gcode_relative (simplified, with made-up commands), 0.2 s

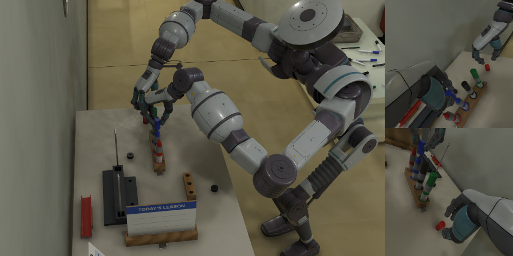R 701 -302 87, 1 0 -100, 93 36 1, 32, tips 22 32 153, 34 84 154, 9 84 155. L 745 -54 197, 1 0 -100, -77 64 -1, 12, tips 21 -42 153, 34 -75 155, 8 -75 154. Base. Camera 1306 1384 1384, -35 -70 -62, -91 41 4

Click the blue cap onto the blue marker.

T1 G91 G1 X3.1 Y3.1 Z-11.7 A0.0 B0.0 C0.0 S32.1
T2 G91 G1 X-0.8 Y-0.1 Z-10.6 A0.0 B0.0 C0.0 S0.0
